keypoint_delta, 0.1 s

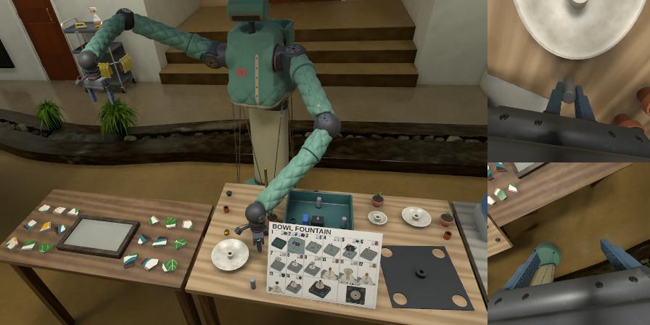R -774 722 1510, 0 100 0, -93 0 37, 110. L -40 1217 944, 1 100 0, -4 0 100, 21. Base. Camera 1263, -6 62 79, 100 9 0

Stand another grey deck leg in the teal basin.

R500500500500500500500500500 L503459502500500489500500509 B500500500
